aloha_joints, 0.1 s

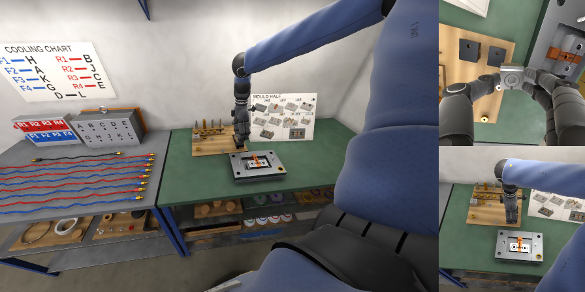R joints -39 133 27 112 -61 26 -29, 669 -441 129, -9 2 -100, -98 15 9, 37, tips 0 -30 176, 15 30 178, -15 29 178. Torso joints 664. Base. Head -27 40. Camera 131 -46 609, 68 -34 -65, -45 -89 0
[-0.683, 2.330, 0.463, 1.953, -1.057, 0.461, -0.511, 0.24, 0.000, -0.030, 0.176, 0.015, 0.030, 0.178, -0.015, 0.029, 0.178, 0.664, 0.000, 0.000, 0.000, -0.469, 0.698]

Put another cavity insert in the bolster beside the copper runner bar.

[-0.581, 2.251, 0.409, 2.045, -1.109, 0.447, -0.461, 0.15, 0.000, -0.003, 0.166, 0.015, 0.006, 0.170, -0.015, 0.007, 0.171, 0.664, 0.000, 0.000, 0.000, -0.469, 0.698]
